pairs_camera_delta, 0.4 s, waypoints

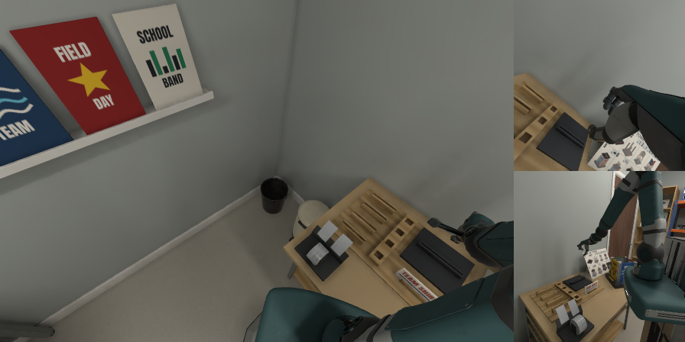R 579 186 601, 20 54 81, 80 -57 18, 22, tips 16 36 123, 23 72 90, 5 74 97. Base. Head 18 50. Camera 937, 0 -64 -77

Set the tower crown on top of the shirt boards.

position x=-2 y=+2 z=-4 rotation rx=+0.3 ry=+0.1 rz=-0.1 grip=-2 thumb thumb_x=+0 thumb_y=+1 thumb_z=+0 index index_x=+0 index_y=+0 index_z=+0 middle middle_x=+0 middle_y=+0 middle_z=+0 | base forward=-81 left=+0 turn_left=+0.1
